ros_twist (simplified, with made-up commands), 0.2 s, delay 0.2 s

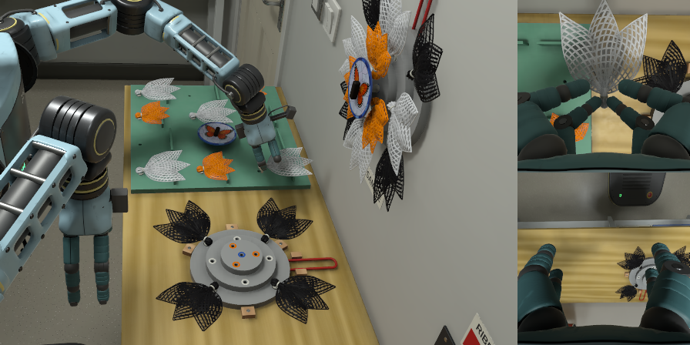R 249 -262 301, 0 0 -100, 0 100 0, 112, tips 19 -66 131, 19 66 131, -19 66 131, -19 -66 131. L 615 205 107, 38 1 -93, 1 -100 0, 28, tips 19 22 109, 19 -22 109, -19 -10 130, -19 12 130. Base. Camera 323 -842 926, 20 76 -62, 98 -16 11

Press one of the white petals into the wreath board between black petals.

right_twist: {linear: {x: 0.000, y: 0.000, z: 0.000}, angular: {x: 0.00, y: 0.00, z: 0.00}}
right_gripper: {position: 0.112}
right_thumb: {thumb_x: 0.000, thumb_y: 0.000, thumb_z: 0.000}
right_index: {index_x: 0.000, index_y: 0.000, index_z: 0.000}
right_middle: {middle_x: 0.000, middle_y: 0.000, middle_z: 0.000}
right_ring: {ring_x: 0.000, ring_y: 0.000, ring_z: 0.000}
left_twist: {linear: {x: -0.017, y: -0.271, z: 0.000}, angular: {x: 0.00, y: 0.00, z: 0.00}}
left_gripper: {position: 0.027}
left_thumb: {thumb_x: 0.000, thumb_y: 0.000, thumb_z: 0.000}
left_index: {index_x: 0.000, index_y: 0.000, index_z: 0.000}
left_middle: {middle_x: 0.000, middle_y: 0.000, middle_z: 0.000}
left_ring: {ring_x: 0.000, ring_y: 0.000, ring_z: 0.000}
cmd_vel: {linear: {x: 0.000, y: 0.000}, angular: {z: 0.00}}
